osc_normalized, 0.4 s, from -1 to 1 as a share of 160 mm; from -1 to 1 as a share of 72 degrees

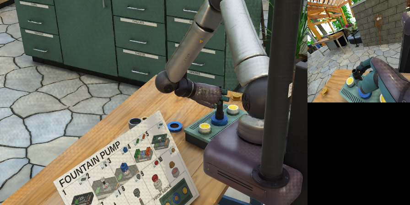R 383 -242 169, 17 -79 -59, -98 -20 0, 13, tips 11 35 122, 25 62 126, 5 65 126, -9 33 68, -19 34 61. Base. Camera -495 982 1017, 61 -61 -50, -73 -68 -4

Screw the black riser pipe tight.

[0.001, 0.002, -0.004, -0.002, 0.001, -0.118, 0.99, 0.000, 0.000, 0.000, 0.000, 0.000, 0.000, 0.000, 0.000, 0.000, 0.000, 0.000, 0.000, 0.000, 0.000, 0.000, 0.000, 0.000, 0.000]
